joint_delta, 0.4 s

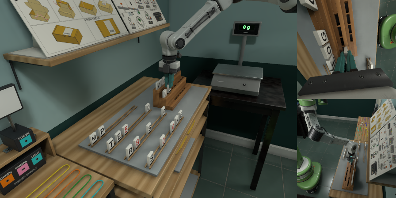R joints 70 96 -126 111 82 -54 -41, 750 -236 125, 0 0 -100, -99 12 0, 9. Torso joints 549. Base. Camera 511 656 520, 33 -83 -46, -94 -35 -4

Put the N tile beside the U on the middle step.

R486492503483502497499491
